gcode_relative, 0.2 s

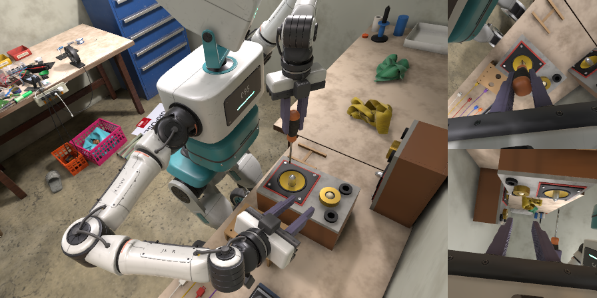R 419 -213 252, 16 91 -37, -98 17 0, 40. L 317 -37 329, 0 0 -100, 68 73 0, 29. Base. Camera 533 -577 853, -46 52 -72, 82 55 -12

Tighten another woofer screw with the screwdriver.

T2 G91 G1 X-9.7 Y11.3 Z-3.1 A0.0 B0.0 C24.8 S15.3
